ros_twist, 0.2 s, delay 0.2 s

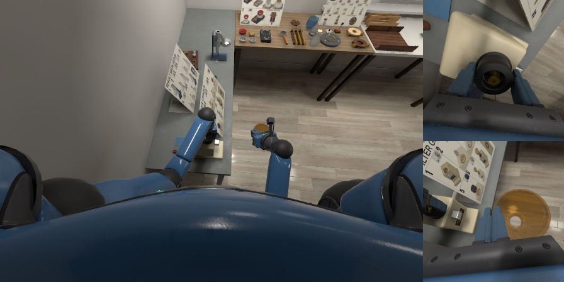R 451 -210 310, 68 19 -71, 27 -96 0, 4. L 479 24 193, 0 0 -100, 19 -98 0, 64. Base. Camera 91 -1 988, 42 0 -91, 1 -100 0

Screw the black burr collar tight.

right_twist: {linear: {x: 0.000, y: 0.000, z: 0.000}, angular: {x: 0.00, y: 0.00, z: 0.00}}
right_gripper: {position: 0.004}
left_twist: {linear: {x: 0.000, y: 0.000, z: 0.000}, angular: {x: 0.00, y: 0.00, z: 0.00}}
left_gripper: {position: 0.073}
cmd_vel: {linear: {x: 0.000, y: 0.000}, angular: {z: 0.00}}
